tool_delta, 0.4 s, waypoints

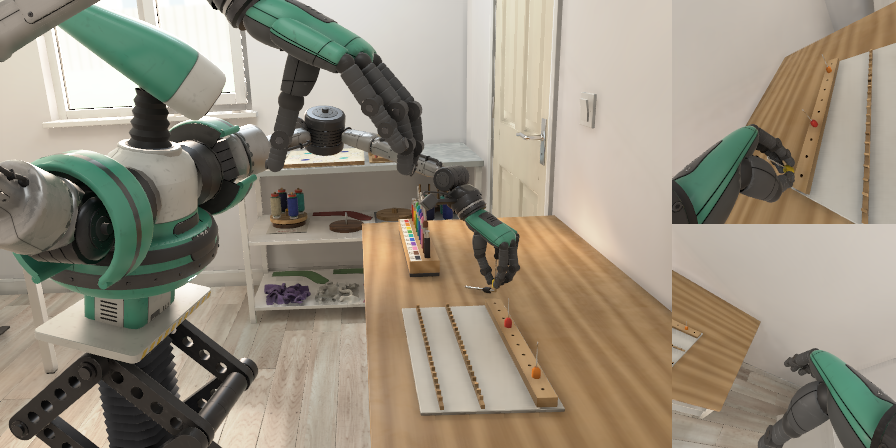R -1 88 507, 0 100 0, 97 0 -23, 96, tips 15 -12 123, 21 106 124, 4 106 125, -13 107 122, -28 104 102. L 291 450 1099, 4 100 -3, -69 5 72, 3, tips 15 -37 123, 24 -56 125, 6 -55 125, -10 -40 60, -21 -40 54. Base. Camera 522, -1 28 96, 100 5 0

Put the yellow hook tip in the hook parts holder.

R500500500 L483520413500500492497t501485495i498509497m500508496r500498496l500498497 B500500500
